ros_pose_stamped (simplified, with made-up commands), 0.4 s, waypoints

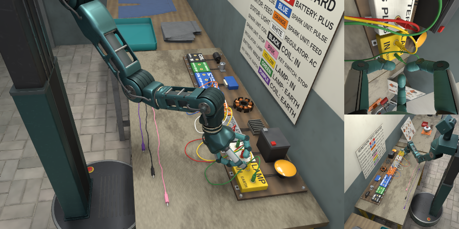R 550 -388 100, 67 -38 -64, 55 -33 77, 27, tips 0 -24 138, 18 10 137, -17 10 136. Base. Camera 233 -894 755, 13 75 -65, 99 -14 3
pose: {position: {x: 0.5499, y: -0.3881, z: 0.0996}, orientation: {x: 0.786, y: 0.450, z: 0.217, w: 0.364}}
gripper: {position: 0.0266}
thumb: {thumb_x: 0.0000, thumb_y: -0.0241, thumb_z: 0.1378}
index: {index_x: 0.0179, index_y: 0.0103, index_z: 0.1366}
middle: {middle_x: -0.0174, middle_y: 0.0100, middle_z: 0.1363}
base: {forward: 0.0000, left: 0.0000, turn_left: 0.000}

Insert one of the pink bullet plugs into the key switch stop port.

pose: {position: {x: 0.5105, y: -0.3116, z: 0.1396}, orientation: {x: 0.810, y: 0.368, z: 0.254, w: 0.379}}
gripper: {position: 0.0233}
thumb: {thumb_x: 0.0000, thumb_y: -0.0204, thumb_z: 0.1364}
index: {index_x: 0.0183, index_y: 0.0107, index_z: 0.1361}
middle: {middle_x: -0.0174, middle_y: 0.0098, middle_z: 0.1364}
